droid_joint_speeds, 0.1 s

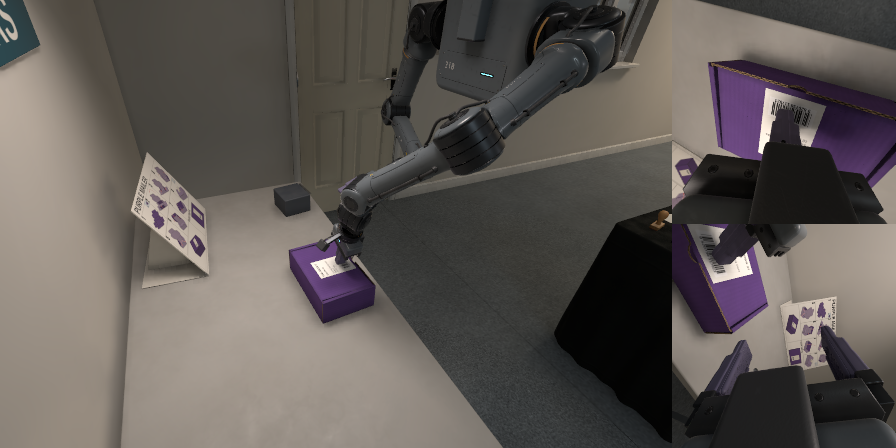R joints -5 31 -75 107 71 -19 -74, 357 -124 199, 94 2 -34, 34 1 94, 93. L joints 68 12 -121 74 -33 -3 -28, 438 -5 89, 1 -34 -94, -1 94 -34, 0. Torso joints 618. Base. Camera 818 737 760, -37 -75 -55, -90 43 2

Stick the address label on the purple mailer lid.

[0.00, 0.00, 0.00, 0.00, 0.00, 0.00, 0.00, 0.01, 0.00, 0.00, 0.00, 0.00, 0.00, 0.00, 0.00, 1.00, 0.000, 0.000, 0.000, 0.00]
